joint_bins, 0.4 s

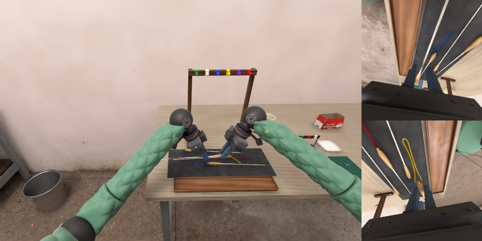R joints 34 49 -31 111 -99 90 136, 715 -275 111, 4 47 -88, -100 8 0, 13. L joints 44 6 -46 97 -122 96 149, 722 -198 113, -4 -50 -87, 100 -8 0, 26. Torso joints 737. Camera 152 -17 665, 83 -11 -54, -13 -99 0

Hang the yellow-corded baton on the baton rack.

130 129 127 129 128 130 124 0 131 130 131 133 133 134 131 73 128
